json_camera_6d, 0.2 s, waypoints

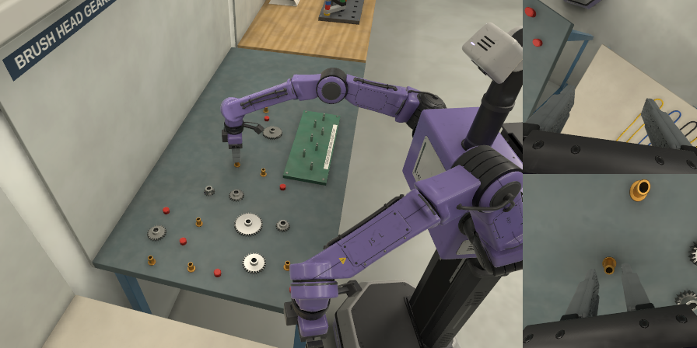R -92 -70 1494, 1 70 71, 6 71 -70, 34. L 91 328 832, 1 70 71, 14 70 -70, 94. Base. Camera 1063, -1 -70 -71
{"right": {"position": [-0.092, -0.070, 1.494], "rotation": [0.998, -0.054, 0.035, 0.063, 0.707, -0.704], "gripper": 0.034}, "left": {"position": [0.091, 0.328, 0.832], "rotation": [0.991, -0.106, 0.087, 0.137, 0.702, -0.699], "gripper": 0.094}, "base": [0.000, 0.000, 0.000]}

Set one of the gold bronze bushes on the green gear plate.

{"right": {"position": [-0.093, -0.061, 1.504], "rotation": [0.998, -0.054, 0.036, 0.063, 0.708, -0.704], "gripper": 0.034}, "left": {"position": [0.091, 0.328, 0.832], "rotation": [0.991, -0.106, 0.087, 0.137, 0.702, -0.699], "gripper": 0.094}, "base": [0.000, 0.000, 0.000]}
